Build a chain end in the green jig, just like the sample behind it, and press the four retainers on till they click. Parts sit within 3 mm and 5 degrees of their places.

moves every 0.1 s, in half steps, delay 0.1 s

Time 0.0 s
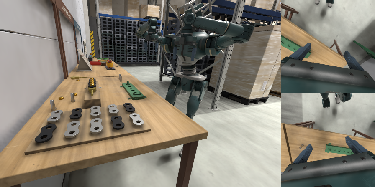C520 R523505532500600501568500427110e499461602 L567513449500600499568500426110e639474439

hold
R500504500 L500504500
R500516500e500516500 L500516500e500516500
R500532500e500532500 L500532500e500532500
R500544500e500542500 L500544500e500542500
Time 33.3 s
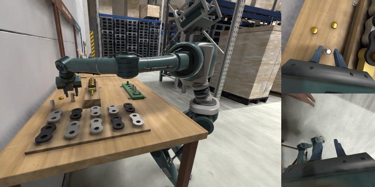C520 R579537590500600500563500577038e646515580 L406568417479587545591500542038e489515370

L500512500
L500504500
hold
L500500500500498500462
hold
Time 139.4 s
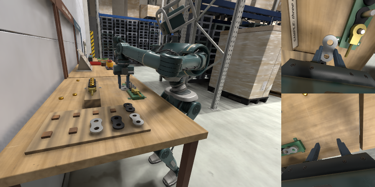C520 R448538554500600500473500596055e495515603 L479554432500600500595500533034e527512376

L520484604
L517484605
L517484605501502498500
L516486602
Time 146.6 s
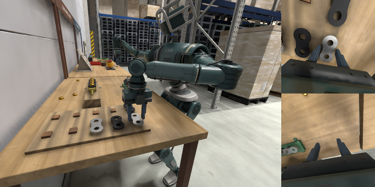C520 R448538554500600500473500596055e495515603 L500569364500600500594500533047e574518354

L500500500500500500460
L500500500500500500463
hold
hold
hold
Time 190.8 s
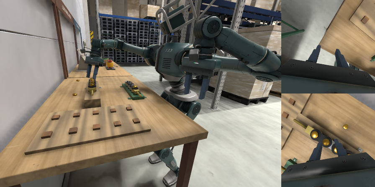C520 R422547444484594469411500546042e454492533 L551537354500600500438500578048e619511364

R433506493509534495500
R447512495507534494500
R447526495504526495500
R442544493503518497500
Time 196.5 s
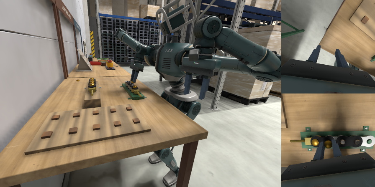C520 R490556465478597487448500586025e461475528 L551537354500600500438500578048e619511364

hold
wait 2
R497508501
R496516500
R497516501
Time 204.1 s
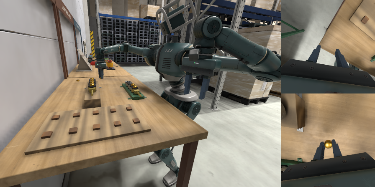C520 R424562514499600500432499573025e466496576 L551537354500600500438500578048e619511364

R590482449e501482494
R590482449499500497500
R590480449
R590480449
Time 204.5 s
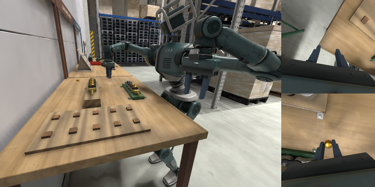C520 R444558502499600500432500573025e465492574 L551537354500600500438500578048e619511364

R588482448
R588482448e490468460
R590480449e490462451
R590480449e489466444
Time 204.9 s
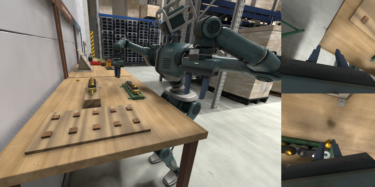C520 R461554492499600500432500573025e464488568 L551537354500600500438500578048e619511364

R590480449e489466438
R586484452e494462433
R576498456
R561514464
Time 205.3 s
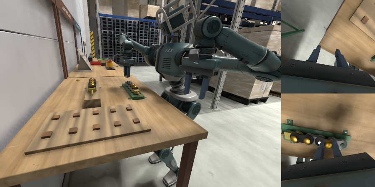C520 R482551480499600500432499573025e461478550 L551537354500600500438500578048e619511364

R535526481
R512528492
R501520498
hold
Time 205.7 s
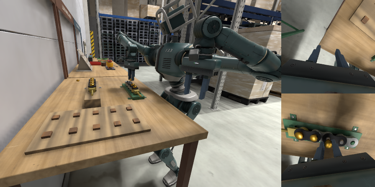C520 R486556477500600500432500573025e460478545 L551537354500600500438500578048e619511364

hold
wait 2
R498508499
R499518497
R499520497
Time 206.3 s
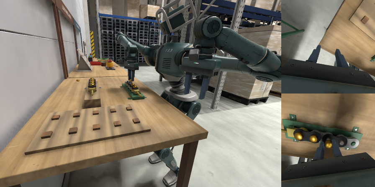C520 R486557477500600500432500573025e459479544 L551537354500600500438500578048e619511364

R500516500
R500512500
R500512500
R500508500
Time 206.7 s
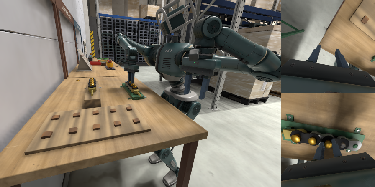C520 R486560477500600500432500573025e458481543 L551537354500600500438500578048e619511364

hold
hold
R500504500500500500517
hold
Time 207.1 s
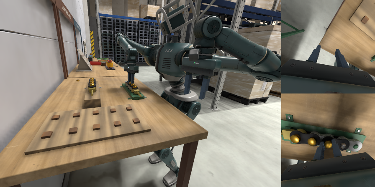C520 R486561477500600500432500573030e458481542 L551537354500600500438500578048e619511364

hold
hold
R500488500
R500468500
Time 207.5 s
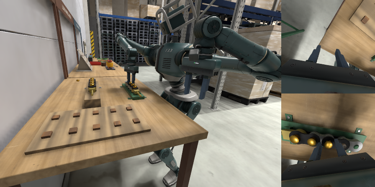C520 R486561477500600500432500573042e458481543 L551537354500600500438500578048e619511364

R483460508499500502500
R454462518496502505500e515492553
R428476531492502507500e515506573
R409492539491504509500e513524581
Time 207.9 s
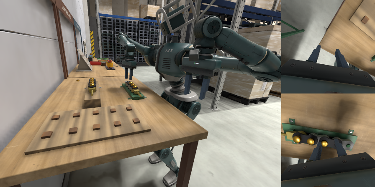C520 R479553480497600497433500574042e460479549 L551537354500600500438500578048e619511364

R399504541491504509500e514532579
R398506543492504512500
R398504543492506512500
R398506543490506511500
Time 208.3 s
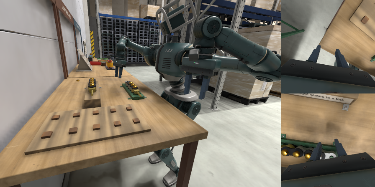C520 R458554489490599491435500576042e464485567 L551537354500600500438500578048e619511364

R398506543490504511500
R399506541491504514500
R399506541491504514500
R398504543492504512500e513518524
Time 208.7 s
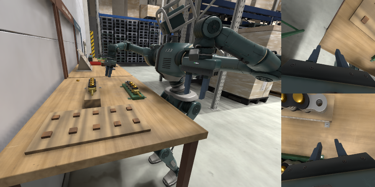C520 R436555499481597485438500578042e468493578 L551537354500600500438500578048e619511364

R398504543492506512500e510510516
R399504541491506514500
R399504541491504514500
R398504543490504511500
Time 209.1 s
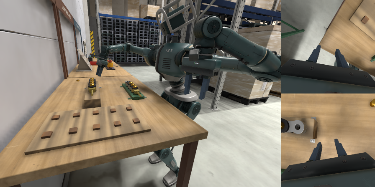C520 R413557509472594480441500581042e470497582 L551537354500600500438500578048e619511364

R399502541490506511500
R399502541492506512500
R399504541491504514500
R399504541491504514500
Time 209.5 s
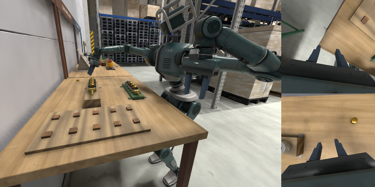C520 R388558520462589474444500583042e468501580 L551537354500600500438500578048e619511364

R399504541492506512500
R398502539492506512500e473510459
R406508536492504512500e471514453
R422518530494504513500
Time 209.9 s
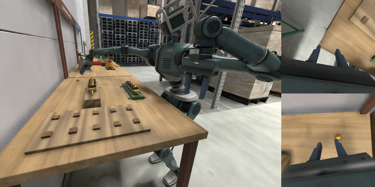C520 R366559530454584471447500585042e462503572 L551537354500600500438500578048e619511364

R444526520496504509500
R470530508
R489526499
hold
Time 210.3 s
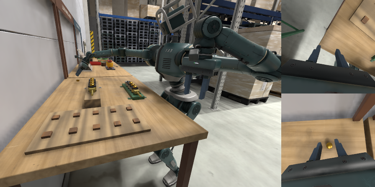C520 R359565533450581470448500586042e459508566 L551537354500600500438500578048e619511364

R501502498
hold
R500500500
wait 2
R501512498
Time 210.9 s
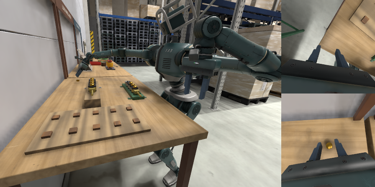C520 R359565533450581470448500586042e458508566 L551537354500600500438500578048e619511364

R503526499
R503532499498498499500
R502528501
R500524500
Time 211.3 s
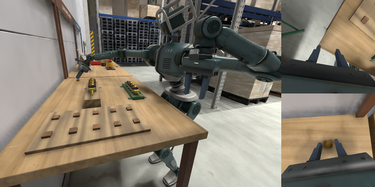C520 R359571533450581469448500585042e458511566 L551537354500600500438500578048e619511364

R500520500
R500514500
R500504500
hold
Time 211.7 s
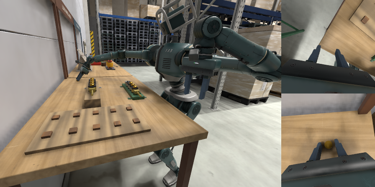C520 R359574532450581469448500585042e458513565 L551537354500600500438500578048e619511364

R500500500500500500460
R500500500500500500460
R500500500500500500462
hold
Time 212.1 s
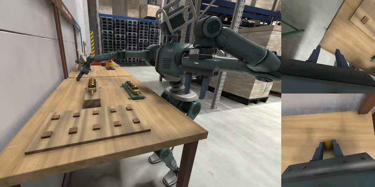C520 R359574532450581469448500585026e458513565 L551537354500600500438500578048e619511364

hold
hold
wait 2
R502480501
R505460498
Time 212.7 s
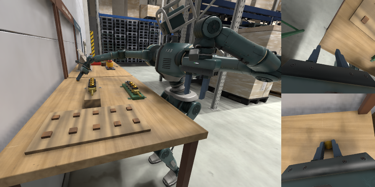C520 R359574533450581469448500585025e458513565 L551537354500600500438500578048e619511364

R519456491500494500500
R538464485500484500500
R562474476500474500500
R583482468500468500500
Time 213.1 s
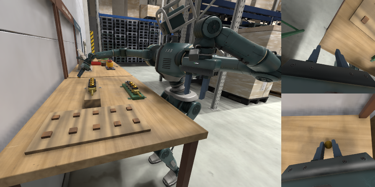C520 R365565530453581465441500581025e461508571 L551537354500600500438500578048e619511364

R593484466500464500500
R594486464500462500500
R595488462501462498500
R596488463501462498500
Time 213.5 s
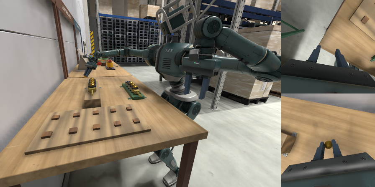C520 R388561521465581453420500559025e471507585 L551537354500600500438500578048e619511364

R596486465500462500500e530500531
R596486465500462500500e529500529
R596486465501462498500e523502522
R597488466501462498500e520504518
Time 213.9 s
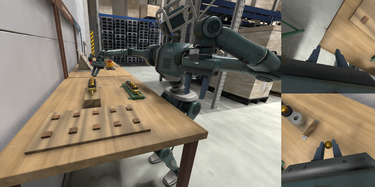C520 R409558513479581446406499535025e478508592 L551537354500600500438500578048e619511364

R597488466499462497500e518504517
R595488467498462499500
R595488467500462500500
R597488468501464498500
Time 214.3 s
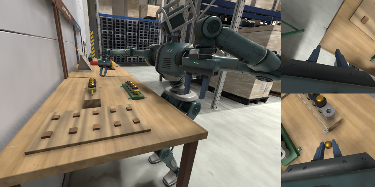C520 R430555506496581442400499507025e481509595 L551537354500600500438500578048e619511364

R597486468501464498500
R597486468500462500500
R596486470500462500500
R596486470501462498500
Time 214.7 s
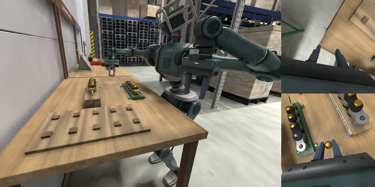C520 R449552499510581443402499482025e482509595 L551537354500600500438500578048e619511364

R594486469500464500500
R594488469500464500500
R590488471501464498500e479480479
R584490475501464498500
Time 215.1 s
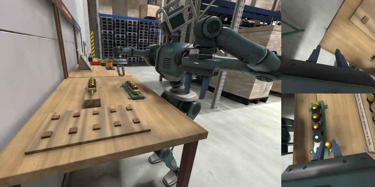C520 R470550492525582448410500455025e479507593 L551537354500600500438500578048e619511364

R567504480498472499500
R546520486498484499500
R523530493500492500500
R508530497
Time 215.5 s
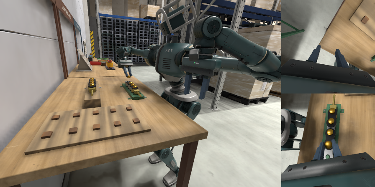C520 R483551488535581453420500440025e475505589 L551537354500600500438500578048e619511364

R503520499
hold
hold
hold
hold
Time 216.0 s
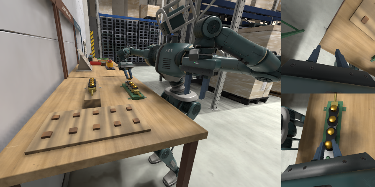C520 R483555488535581454420500440025e474506588 L551537354500600500438500578048e619511364

R498508499
R499516497499500497500
R501516498
R500514500500500500500
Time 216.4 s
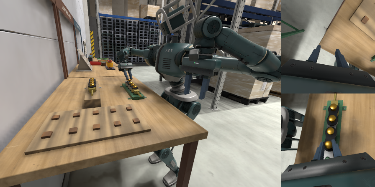C520 R483558488536581453420501440025e474506588 L551537354500600500438500578048e619511364

R500512500
R500512500
hold
hold
